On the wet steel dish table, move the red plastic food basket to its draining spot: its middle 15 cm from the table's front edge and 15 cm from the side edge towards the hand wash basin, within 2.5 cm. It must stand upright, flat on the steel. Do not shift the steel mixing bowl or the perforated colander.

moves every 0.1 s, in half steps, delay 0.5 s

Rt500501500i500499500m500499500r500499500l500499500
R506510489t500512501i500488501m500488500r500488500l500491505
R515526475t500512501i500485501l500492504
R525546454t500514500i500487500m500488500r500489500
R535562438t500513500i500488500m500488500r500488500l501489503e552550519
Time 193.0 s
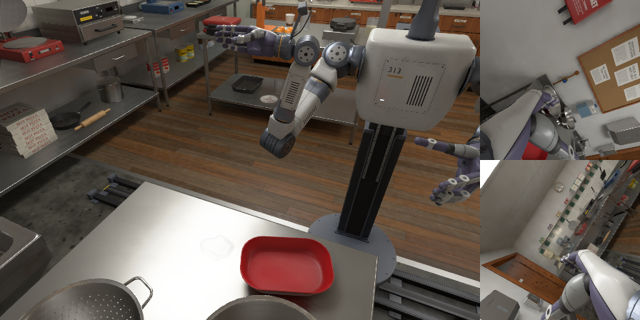C537 R491556463409487460460500592096t515488623i521606624m504606625r487607622l472604602e530645465 L590591362401489503505480598096t515512623i521394624m504394625r487393622l472396602e687656405

R538570430501498501500t500513500i500488500m500488500r500488500l500487502e553550526
R537570431504496501500t500513500i500488500m500488500r500488500l500488501e549546531
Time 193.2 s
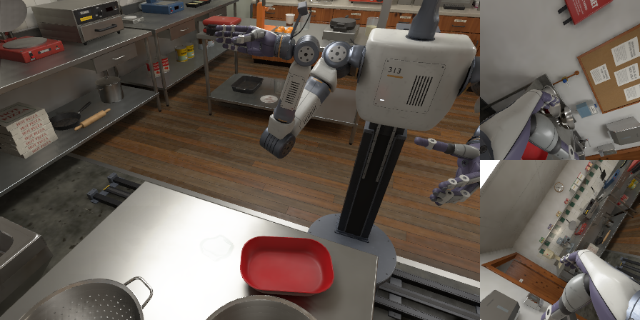C537 R491557462409487460460500592095t515492624i521601625m504602625r488602622l472601604e531645465 L590591362401489503505480598096t515512623i521394624m504394625r487393622l472396602e687656405

R531560443511492503500t500505500i500495500m500489500r500489500e536540543
R525548457520484509500t500503500i500496500m500495500r500495500l500499499e517534561
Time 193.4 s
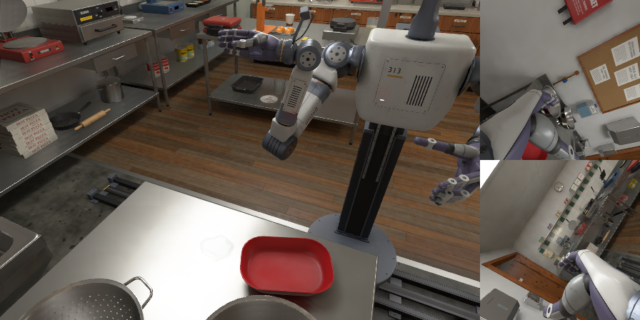C537 R493561458409487460460500592076t515501624i521590625m504594625r488594622l472594607e535649466 L590591362401489503505480598096t515512623i521394624m504394625r487393622l472396602e687656405

R518538466527478513500t500502500m500496500r500496500l500498499e502528576
R516536471529478513500t500503500e494522581
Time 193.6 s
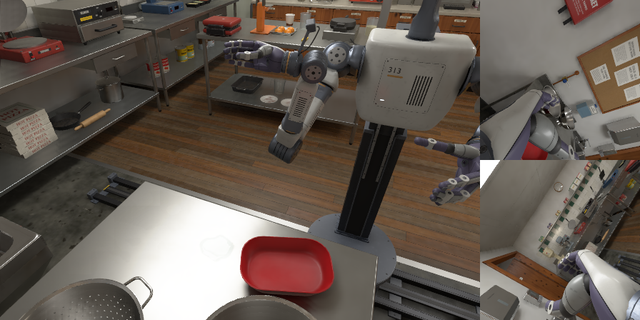C537 R497568451409487460460499591059t515510624i521582625m504585625r488586622l473585610e540655469 L590591362401489503505480598096t515512623i521394624m504394625r487393622l472396602e687656405

R515534469529478513500t500503500i500498500r500499500
R516534468529476513500t501509499i500494499m500497499
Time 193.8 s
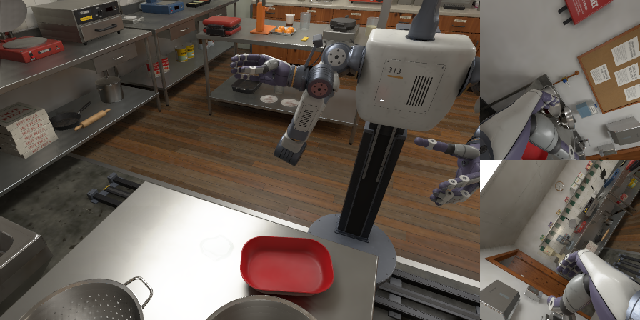C537 R501575444410487457458496590046t515516624i521577625m504578625r488578622l473579610e545659472 L590591362401489503505480598096t515512623i521394624m504394625r487393622l472396602e687656405

R518534466529476513500t500501500i501500500m500500499
R518536469529478513500i500502500m500501500
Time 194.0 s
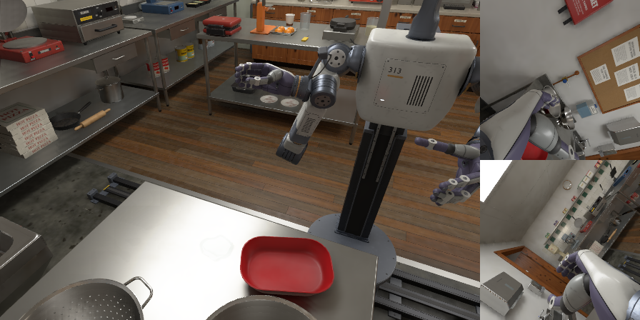C537 R503579440414488450452486586044t515517624i521575625m504576625r488576622l473578609e545662480 L590591362401489503505480598096t515512623i521394624m504394625r487393622l472396602e687656405

R518536469529478513500
R516536468531478512500
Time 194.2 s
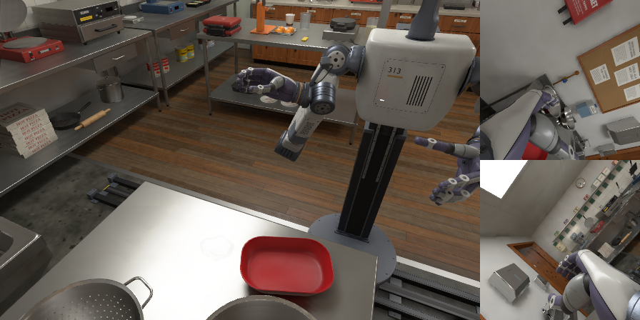C537 R505583437419489442446475580041t515519624i521574625m504574625r488575622l473577609e544664488 L590591362401489503505480598096t515512623i521394624m504394625r487393622l472396602e687656405

R515534466528478512500e471478562
R515534466528476512500e466474560
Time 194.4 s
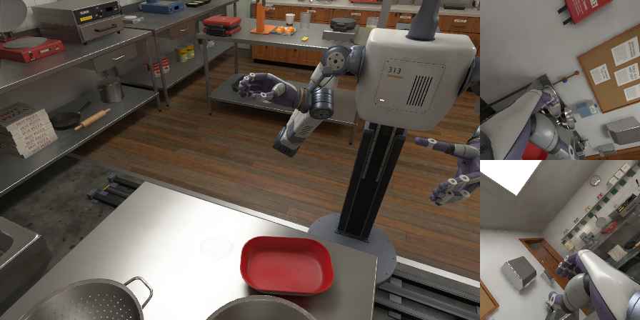C537 R507586433425492435441464572034t516523624i521571625m504573625r488575622l473577609e543664496 L590591362401489503505480598096t515512623i521394624m504394625r487393622l472396602e687656405

R515534469529476513500e466472557
R515534469529478513500e468470550
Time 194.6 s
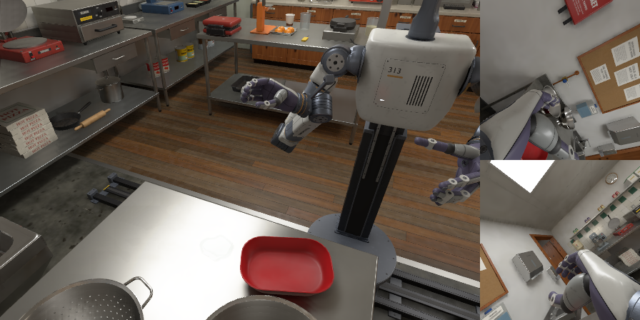C537 R509590430430496429438454563039t515520624i521574625m504574625r488575622l473577609e542664504 L590591362401489503505480598096t515512623i521394624m504394625r487393622l472396602e687656405

R516534468529478513500e465466542
R515536466529478513500e464462538
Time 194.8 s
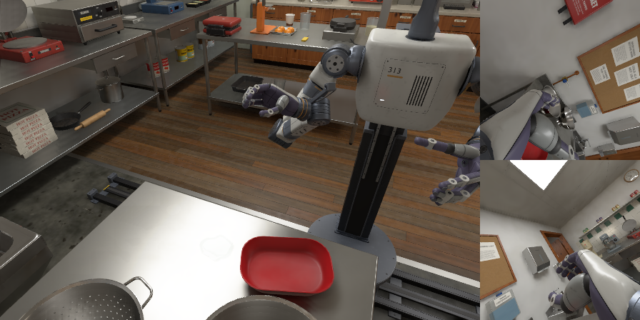C537 R510594426436501423435445553040t515520624i521574625m504574625r488575622l473577609e539662510 L590591362401489503505480598096t515512623i521394624m504394625r487393622l472396602e687656405

R515536466529478513500
R515534466529478513500
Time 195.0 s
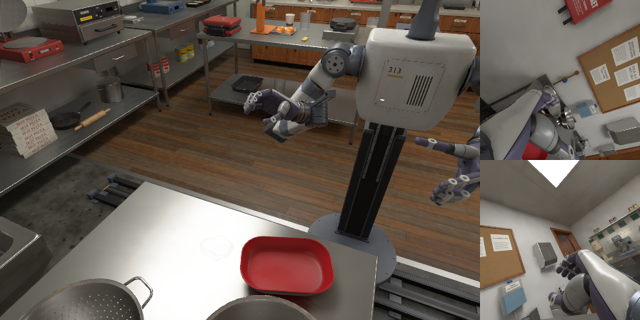C537 R512598422443507418434437541040t515520624i521574625m504574625r488575622l473577609e536659516 L590591362401489503505480598096t515512623i521394624m504394625r487393622l472396602e687656405

R515534466531478512500
R513534465529478513500
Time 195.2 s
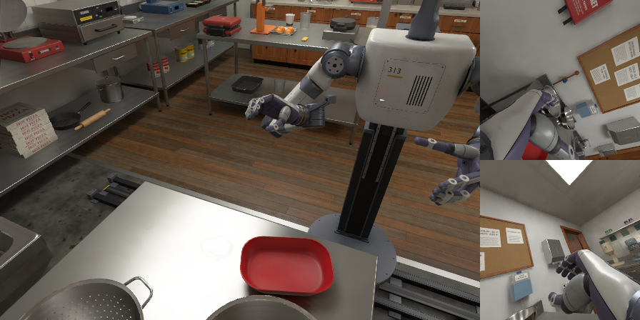C537 R514601419448513415434431530040t515520624i521574625m504574625r488575622l473577609e532656520 L590591362401489503505480598096t515512623i521394624m504394625r487393622l472396602e687656405

R513534465528476512500
R513534465528476512500e456448506
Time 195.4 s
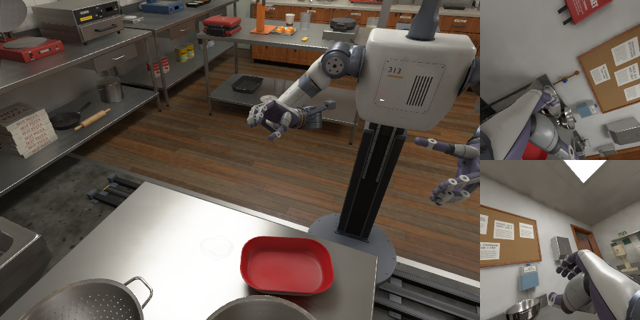C537 R516605415454519413436425517040t515520624i521574625m504574625r488575622l473577609e529652524 L590591362401489503505480598096t515512623i521394624m504394625r487393622l472396602e687656405

R515534466529478513500
R515536466529478513500
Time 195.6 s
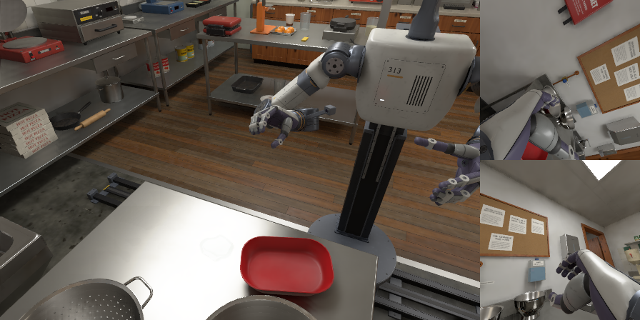C537 R517609412460527412439421504040t515520624i521574625m504574625r488575622l473577609e525648526 L590591362401489503505480598096t515512623i521394624m504394625r487393622l472396602e687656405

R513536465529478513500
R512536466528478512500
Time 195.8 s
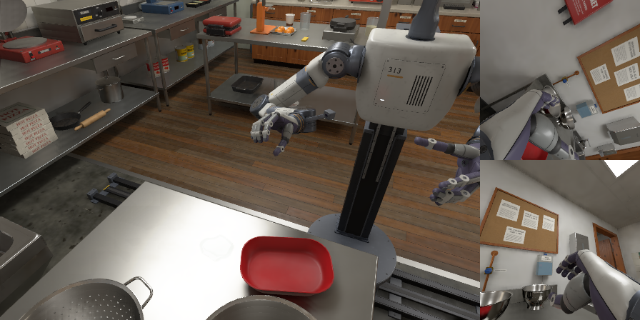C537 R519613408466534412443419491040t515520624i521574625m504574625r488575622l473577609e521644527 L590591362401489503505480598096t515512623i521394624m504394625r487393622l472396602e687656405

R512536466529478513500
R512536466529478513500
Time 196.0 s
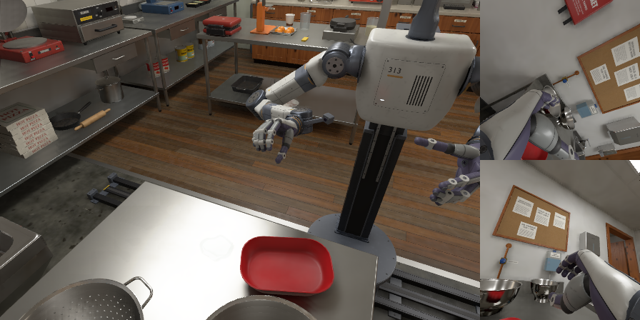C537 R521617405471542414448418477040t515520624i521574625m504574625r488575622l473577609e517638527 L590591362401489503505480598096t515512623i521394624m504394625r487393622l472396602e687656405

R512536463531478512500
R513536465530476510500
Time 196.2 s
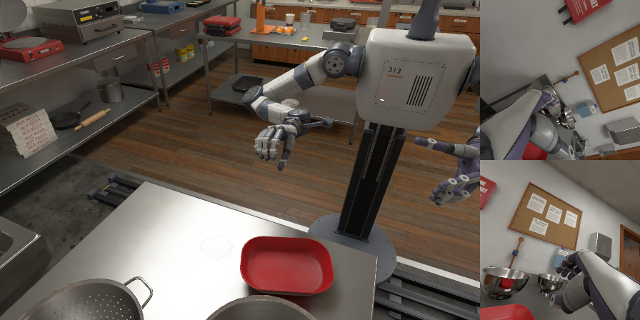C537 R522621401476549417454419465040t515520624i521574625m504574625r488575622l473577609e513634525 L590591362401489503505480598096t515512623i521394624m504394625r487393622l472396602e687656405

R512536466528476512500
R509538466529478513500
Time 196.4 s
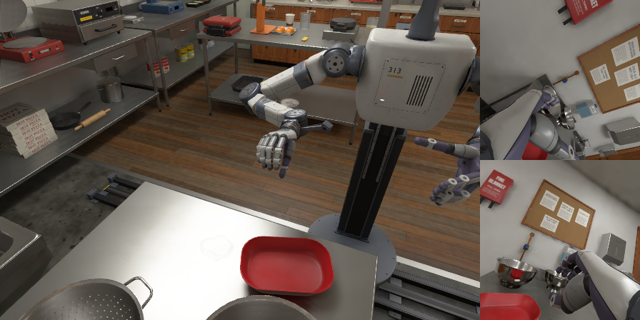C537 R524625398480557420460421454040t515520624i521574625m504574625r488575622l473577609e510631523 L590591362401489503505480598096t515512623i521394624m504394625r487393622l472396602e687656405

R509538466529478513500
R511540465529478513500
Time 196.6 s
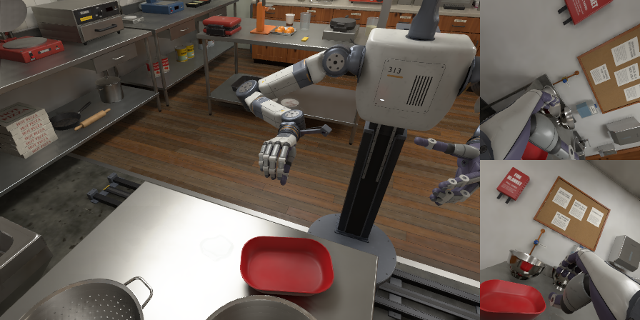C537 R525629394483565426468425442040t515520624i521574625m504574625r488575622l473577609e508627520 L590591362401489503505480598096t515512623i521394624m504394625r487393622l472396602e687656405

R509542466528478512500
R508542468528478512500
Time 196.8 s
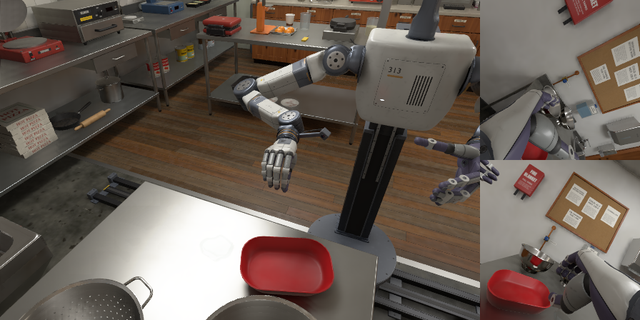C537 R526634391486571431476430432040t515520624i521574625m504574625r488575622l473577609e506624517 L590591362401489503505480598096t515512623i521394624m504394625r487393622l472396602e687656405

R505538470528478512500
R503534475524480510500
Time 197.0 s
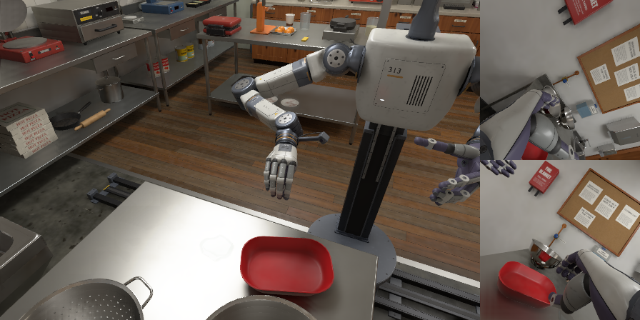C537 R527638387488578438485437424040t515520624i521574625m504574625r488575622l473577609e504622512 L590591362401489503505480598096t515512623i521394624m504394625r487393622l472396602e687656405

R502530479517486509500
R502530484510494504500
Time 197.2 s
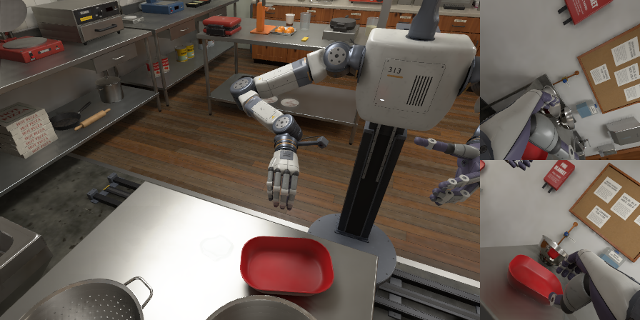C537 R528642384489583445494445417040t515520624i521574625m504574625r488575622l473577609e503620507 L590591362401489503505480598096t515512623i521394624m504394625r487393622l472396602e687656405

R500522489504498501500
hold
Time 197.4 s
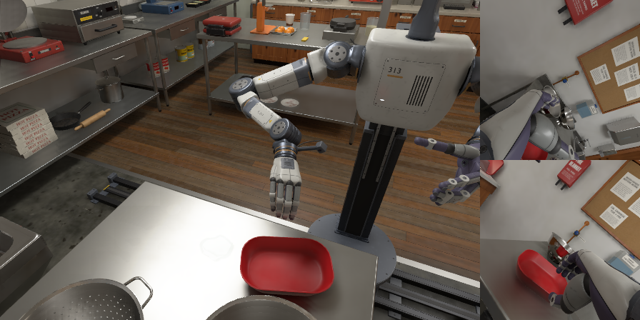C537 R529647381489588453503453412040t515520624i521574625m504574625r488575622l473577609e502618502 L590591362401489503505480598096t515512623i521394624m504394625r487393622l472396602e687656405

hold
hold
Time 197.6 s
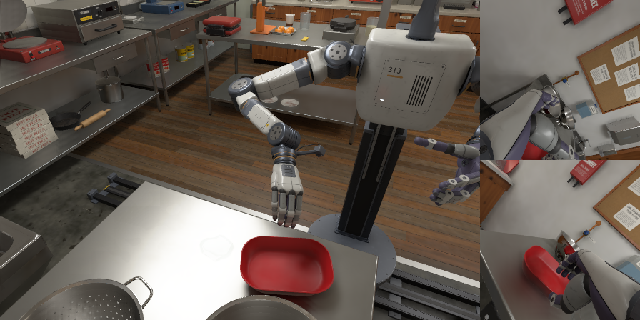C537 R529650379489590458509459409040t515520624i521574625m504574625r488575622l473577609e502617499 L590591362401489503505480598096t515512623i521394624m504394625r487393622l472396602e687656405

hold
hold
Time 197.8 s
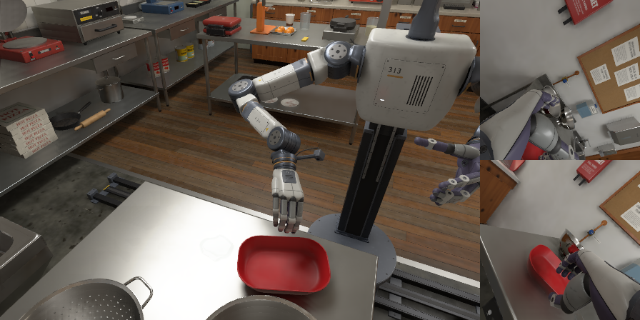C537 R529652378488591460510461408040t515520624i521574625m504574625r488575622l473577609e502618497 L590591362401489503505480598096t515512623i521394624m504394625r487393622l472396602e687656405

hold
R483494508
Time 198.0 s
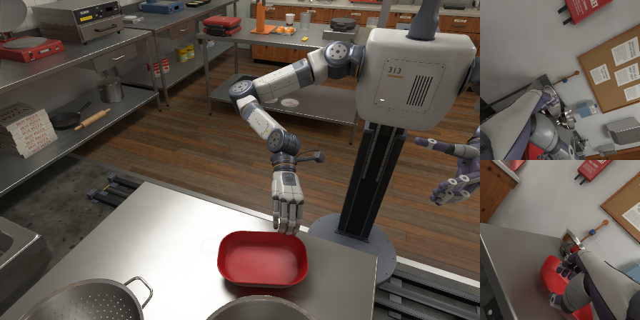C537 R529653378488591460510461408040t515520624i521574625m504574625r488575622l473577609e502618497 L590591362401489503505480598096t515512623i521394624m504394625r487393622l472396602e687656405

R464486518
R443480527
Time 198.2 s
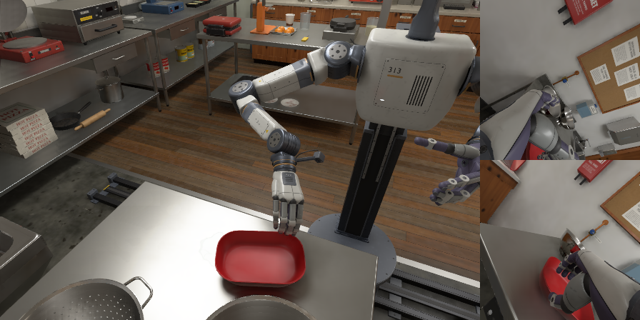C537 R529653378488591460510461409040t515520624i521574625m504574625r488575622l473577609e502618497 L590591362401489503505480598096t515512623i521394624m504394625r487393622l472396602e687656405

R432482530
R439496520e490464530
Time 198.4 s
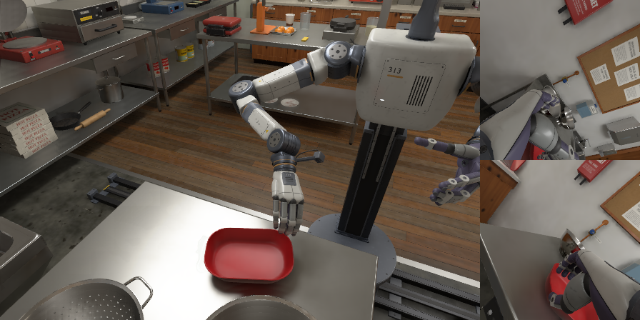C537 R529653378488591460510461409040t515520624i521574625m504574625r488575622l473577609e502618497 L590591362401489503505480598096t515512623i521394624m504394625r487393622l472396602e687656405

R459510506500498500500
R480512500
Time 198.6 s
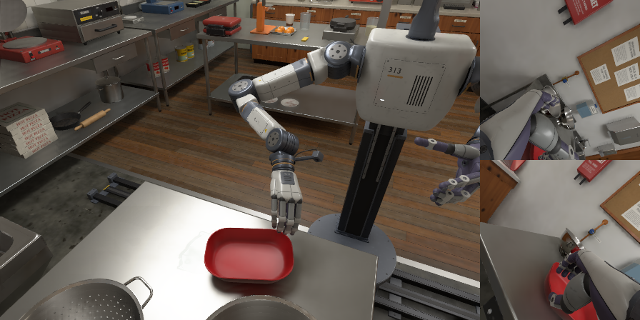C537 R526651379488591460510461408040t515520624i521574625m504574625r488575622l473577609e501616499 L590591362401489503505480598096t515512623i521394624m504394625r487393622l472396602e687656405

hold
hold
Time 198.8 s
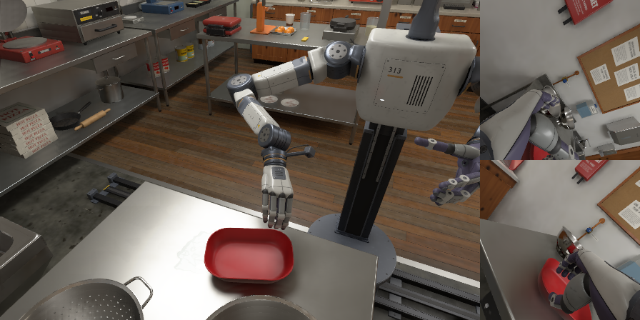C537 R519649383488591460510461409040t515520624i521574625m504574625r488575622l473577609e500612504 L590591362401489503505480598096t515512623i521394624m504394625r487393622l472396602e687656405

hold
R491496503
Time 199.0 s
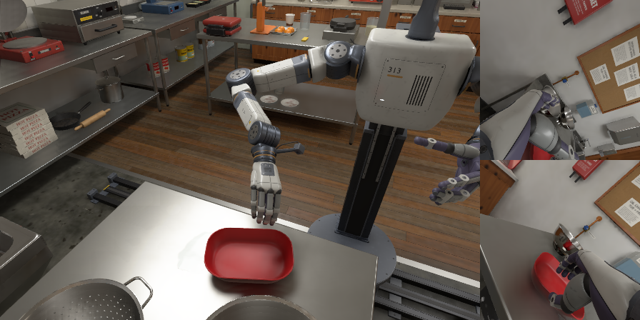C537 R514650384489591460511461409040t515520624i521574625m504574625r488575622l473577609e499610505 L590591362401489503505480598096t515512623i521394624m504394625r487393622l472396602e687656405

R483496505
R479498507
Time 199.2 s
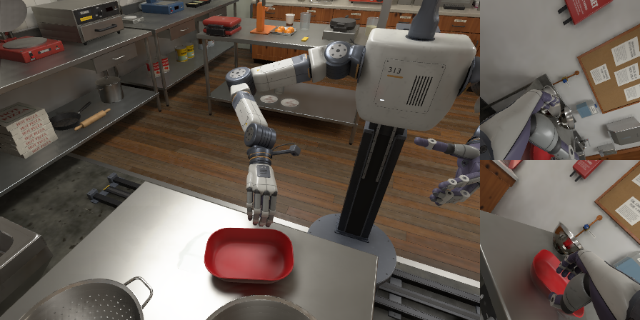C537 R513651383489591460511461409040t515520624i521574625m504574625r488575622l473577609e499609506 L590591362401489503505480598096t515512623i521394624m504394625r487393622l472396602e687656405

R481502507
R487500504
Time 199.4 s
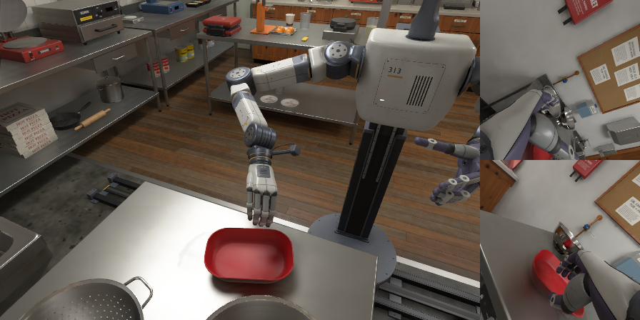C537 R513651384489591460511461409040t515520624i521574625m504574625r488575622l473577609e499609506 L590591362401489503505480598096t515512623i521394624m504394625r487393622l472396602e687656405

hold
hold
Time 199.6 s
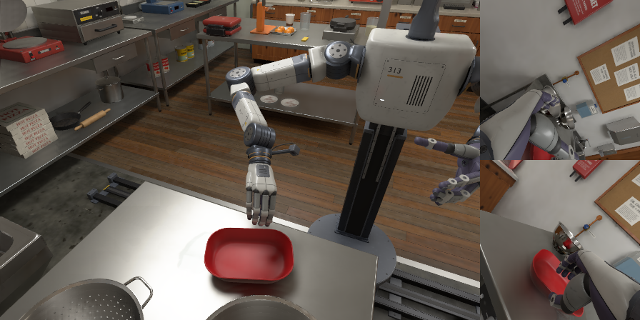C537 R512650384489591460511461409040t515520624i521574625m504574625r488575622l473577609e499609506 L590591362401489503505480598096t515512623i521394624m504394625r487393622l472396602e687656405

hold
R490526493t500505500i500496500m500495500r500495500l500494500
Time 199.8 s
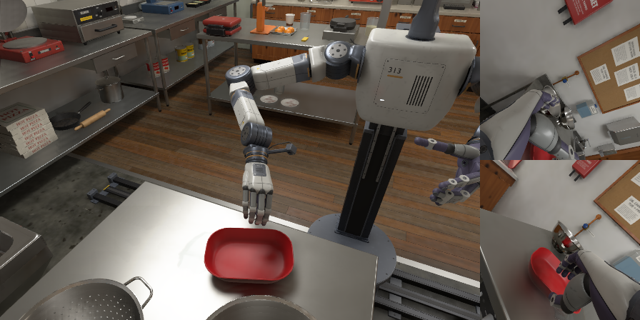C537 R510651385489591460511461409040t515520624i521574625m504574625r488575622l473577609e499608507 L590591362401489503505480598096t515512623i521394624m504394625r487393622l472396602e687656405

R478548485
R478560480i500496500m500495500r500495500l500495500
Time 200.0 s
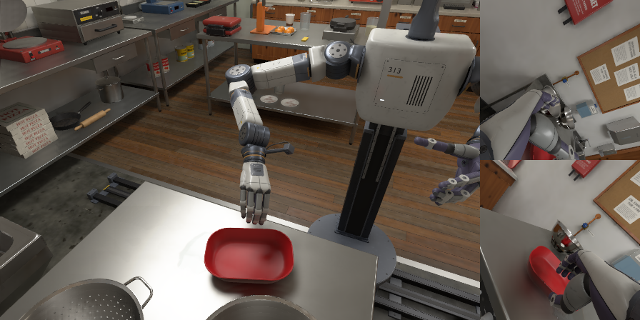C537 R509651385489591460511461409040t515520624i521574625m504574625r488575622l473577609e499608507 L590591362401489503505480598096t515512623i521394624m504394625r487393622l472396602e687656405

R483554480t500504500i500496500m500495500r500494500l500495500
R493542484i500496500m500495500r500495500l500495500
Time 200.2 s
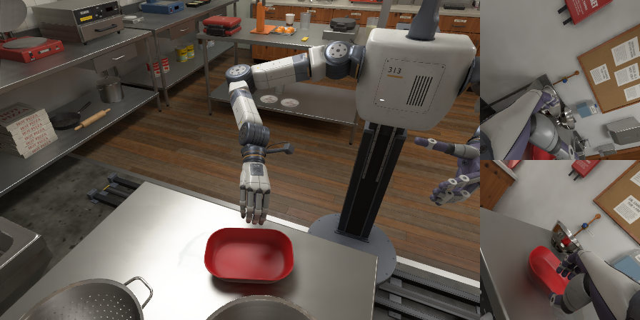C537 R509651385489591460511461409040t515520624i521574625m504574625r488575622l473577609e499608507 L590591362401489503505480598096t515512623i521394624m504394625r487393622l472396602e687656405

R496524490t500504500i500496500m500495500r500494500l500495500
R497510494t500504500i500496500m500495500r500494500l500496500
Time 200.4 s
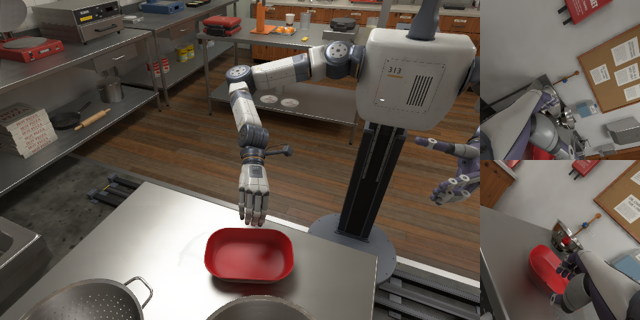C537 R507655384489591460511461409033t515523624i521571625m504571625r488571622l473572609e499609506 L590591362401489503505480598096t515512623i521394624m504394625r487393622l472396602e687656405

R499504499t500504500i500496500m500495500r500494500l500496500
Rt500504500i500496500m500495500r500494500l500496500
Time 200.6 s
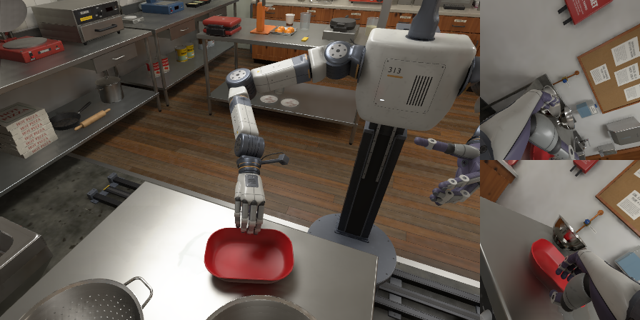C537 R505661381489591460511461409029t515525624i521569625m504568625r488568622l473570609e500612503 L590591362401489503505480598096t515512623i521394624m504394625r487393622l472396602e687656405

Rt500504500i500496500m500495500r500494500l500496500
Rt499504500i500495500m500495500r500494500l500496500
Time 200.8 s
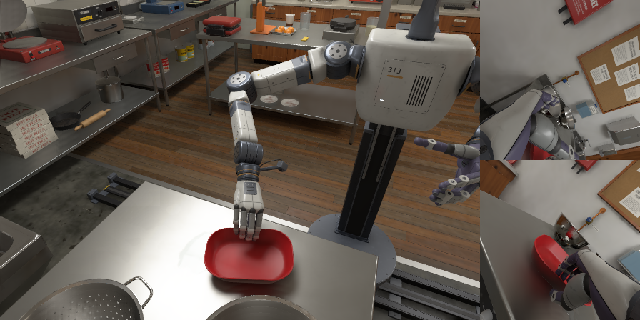C537 R505664380489591460511461409023t515527624i521566625m504565625r488565622l473566609e500613502 L590591362401489503505480598096t515512623i521394624m504394625r487393622l472396602e687656405

Rt499504500i500495500m500495500r500494500l500496500
Rt500505500i500495500m500495500l500496500
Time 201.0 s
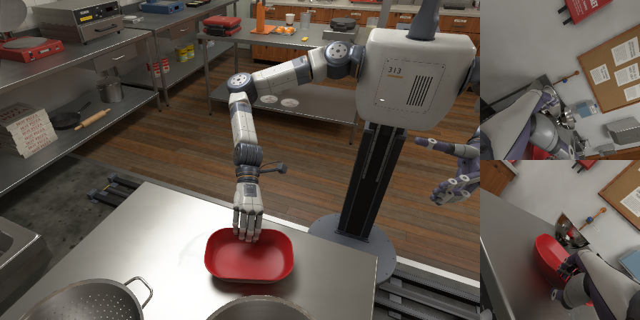C537 R505664380489591460511461409018t515530624i521564625m504561625r488561622l473564609e500613502 L590591362401489503505480598096t515512623i521394624m504394625r487393622l472396602e687656405

Rt500505500i500495500m500495500l500496500
Rt500505500i500495500m500497500l500496500
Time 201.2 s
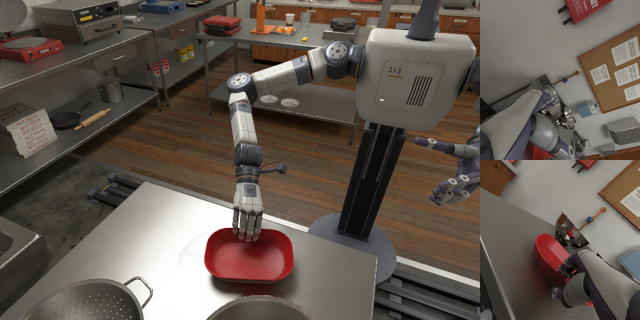C537 R505664380489591460511461409013t516532624i521561625m504558625r488557622l472561609e500614502 L590591362401489503505480598096t515512623i521394624m504394625r487393622l472396602e687656405

R500498500t500501500i500497500m500499500r500497500l500495500
R500490500t501508497i500497498m500498498l500495500
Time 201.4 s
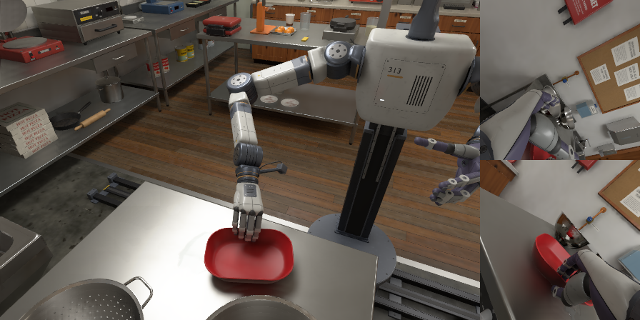C537 R505664380489591460511461409007t515535624i521558625m504555625r487553622l472558609e500614502 L590591362401489503505480598096t515512623i521394624m504394625r487393622l472396602e687656405

R500480500t502515494i499494496m500496497
R500462500t502519492i499492496m500495497r501496498
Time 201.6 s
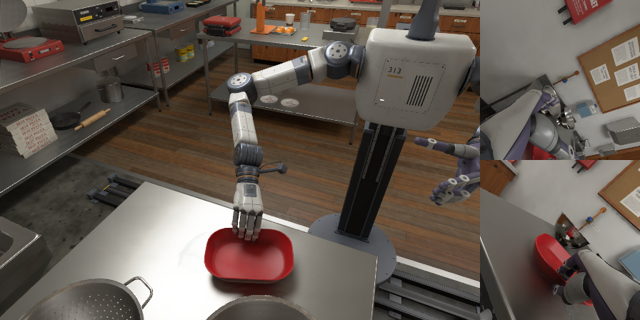C537 R505664380489591460511461409001t515537625i521555626m504552626r488551622l472556609e500614502 L590591362401489503505480598096t515512623i521394624m504394625r487393622l472396602e687656405

R500450500
R500448500t501516494i500490497
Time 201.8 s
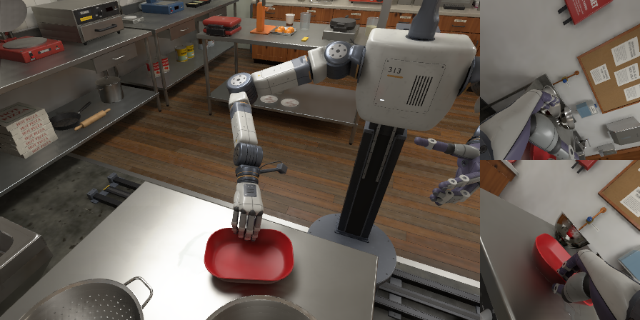C537 R505664380489591460511461409000t515538625i521554626m504552626r487550622l472553609e500613502 L590591362401489503505480598096t515512623i521394624m504394625r487393622l472396602e687656405

R500456500i500488495r500498499
R500476500500498500500t500515494
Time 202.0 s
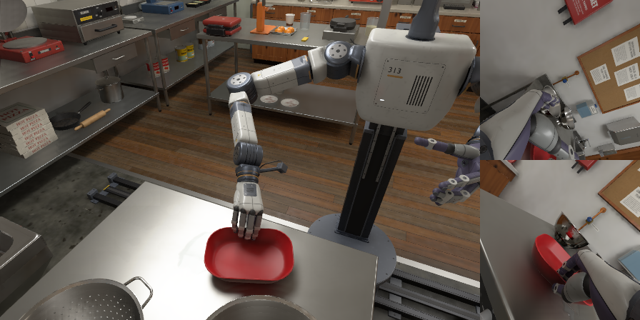C537 R505663380489591460511461409000t515539624i521554625m504552625r487549622l472550609e500613502 L590591362401489503505480598096t515512623i521394624m504394625r487393622l472396602e687656405

hold
R500500500
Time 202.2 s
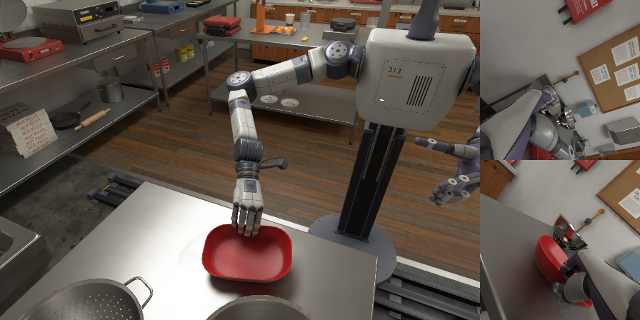C537 R505658380489591460511461409000t516541623i521555625m503551625r488548622l472549609e499611502 L590591362401489503505480598096t515512623i521394624m504394625r487393622l472396602e687656405

hold
hold
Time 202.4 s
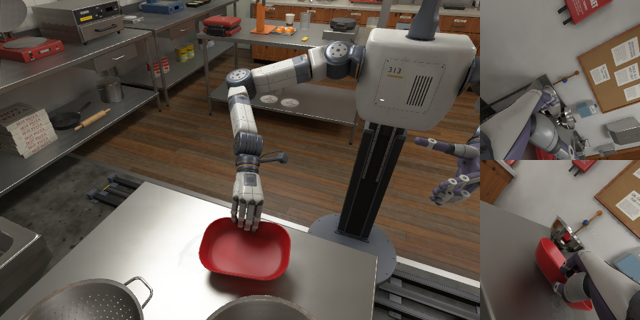C537 R505653380489591460511461409000t516540624i521555626m503551625r488548622l472549609e499609503 L590591362401489503505480598096t515512623i521394624m504394625r487393622l472396602e687656405

R483498508497506500500
R462496518496512501500
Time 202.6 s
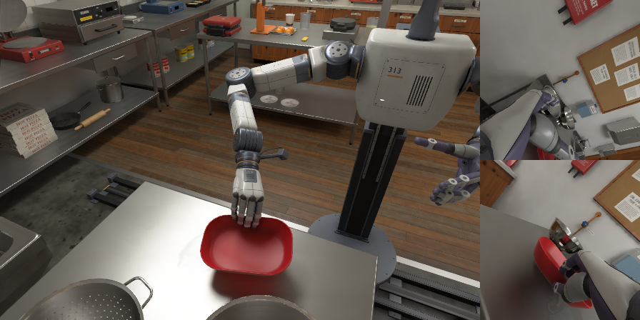C537 R505652380489591460512461409000t516540624i522555625m503551625r487548622l472549609e499608503 L590591362401489503505480598096t515512623i521394624m504394625r487393622l472396602e687656405

R439496529496518504500
R424496534496522504500
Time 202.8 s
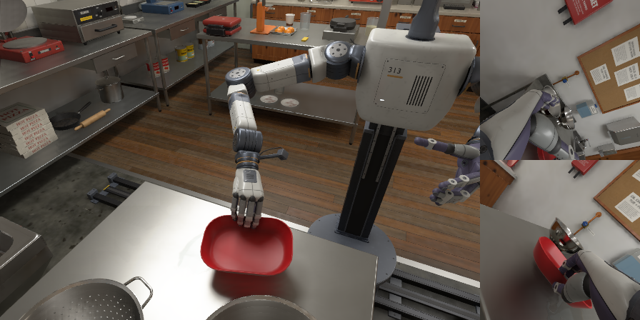C537 R505652380489591460512461409000t516540624i522555625m503551625r487548622l472549609e499608503 L590591362401489503505480598096t515512623i521394624m504394625r487393622l472396602e687656405

R413496540494526506500
R403496544494530506500
